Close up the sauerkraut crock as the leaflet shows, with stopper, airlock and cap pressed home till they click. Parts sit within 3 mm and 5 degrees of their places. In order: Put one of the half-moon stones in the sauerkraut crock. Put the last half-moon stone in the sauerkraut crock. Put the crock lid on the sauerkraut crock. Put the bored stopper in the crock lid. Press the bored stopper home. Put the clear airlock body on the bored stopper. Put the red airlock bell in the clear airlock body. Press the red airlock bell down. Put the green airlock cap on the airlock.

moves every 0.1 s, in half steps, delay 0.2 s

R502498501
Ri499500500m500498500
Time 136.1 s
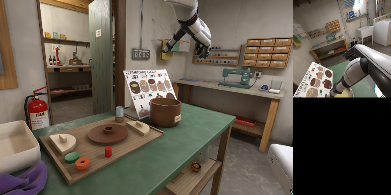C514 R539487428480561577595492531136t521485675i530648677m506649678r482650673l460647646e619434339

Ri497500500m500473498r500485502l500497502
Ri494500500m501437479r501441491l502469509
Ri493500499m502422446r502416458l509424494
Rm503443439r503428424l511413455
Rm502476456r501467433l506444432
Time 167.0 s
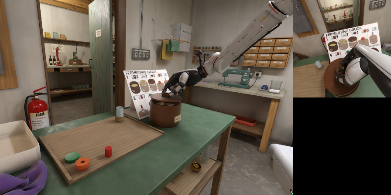C514 R528542448436572472460500592023t521536676i521597678m509564589r485561579l469560572e621438361

hold
hold
hold
R503500499
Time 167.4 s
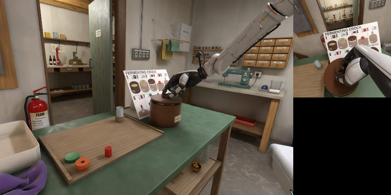C514 R529544448436572473461500592023t521536676i521597678m509564589r485561579l469560572e620438362

R501504498
R501512498
R503516499
R503512499
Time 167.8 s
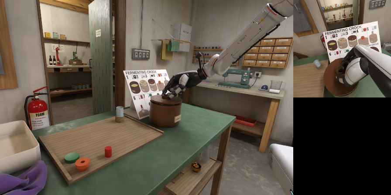C514 R529545448436572473461500592023t521536676i521597678m509564589r485561579l469560572e620438362

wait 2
Rt502513497i501488497
Rt501504499i501496499
Rt500499500i500501500
R501498498t500499500i500501500
Rt500498500i500502500
R501496498t500498500i500502500
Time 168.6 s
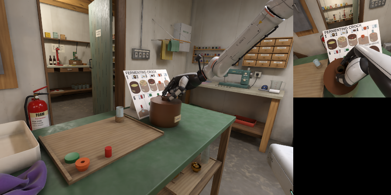C514 R529547448436572473461500592025t521535676i521598678m509564589r485561579l469560572e620439364

R501482498t500495500i500504500m500499503r500499502l500499502
R499468496m500499508r500500505l500500504
R492460485500498500500m500497511r500499506l500498505
R480460472500494500500m500498510r501495506l501497508
R463470450500490500500m500500508r500496506l501498505
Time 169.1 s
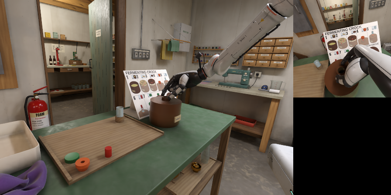C514 R528545448436572473461500592030t521531676i521602678m509563591r485561581l468559573e621438362

R449482431500486500500m500500503r500500505
R440496420500484500500m500501503r500501505l501500502
R435504416500482500500r500500503l501500502
R437510416499482502500r500500503
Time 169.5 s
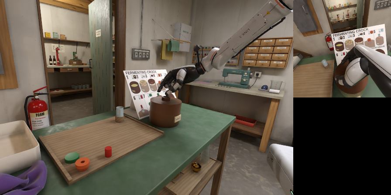C514 R521538437438572469455500589032t521529676i521604678m509561603r486557589l469557581e621436356

R438514419499482502500m500500501r500500502l500499502
R437518416499480502500
R438520419499480502500l501499501
R438520419497480501500
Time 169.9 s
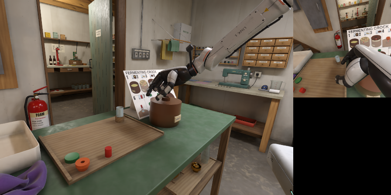C514 R509539421442572462445500583033t521529676i521604678m509562605r486557593l470557583e618436353

R440522420498480499500
R438524419499480502500
R438526419499482502500
R439528422499482502500
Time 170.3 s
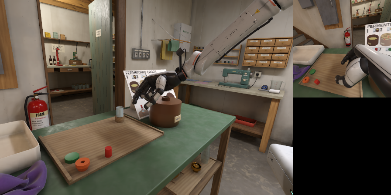C514 R494545400450572452431501572033t521529676i521604678m509561605r486557594l470555584e612438354

R437528421499480502500
R437530421499482502500
R439530422499482502500
R440534420499482502500
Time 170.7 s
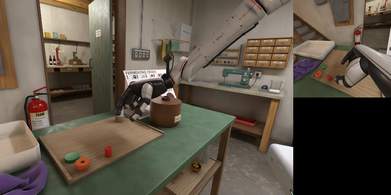C514 R482550384457572446422500563033t521529676i521604678m509561605r486557594l470555584e602441356

R440534424499484502500
R440538424499484502500
R445538430499486502500
R453540438499488502500
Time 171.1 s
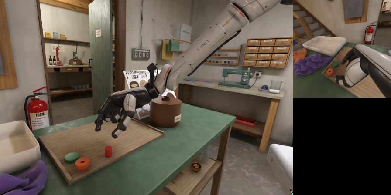C514 R467559363466572440413501549033t521529676i521604678m509561605r486557594l470555584e590447356

R465536453499492502500
R478534472499496502500
R491530489
R497526497
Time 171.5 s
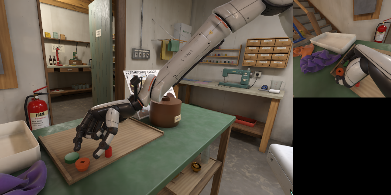C514 R457568349473572436408501540033t521529676i521604678m509561605r486557594l470555584e578454355

R500520500
R501512503
hold
R504498501
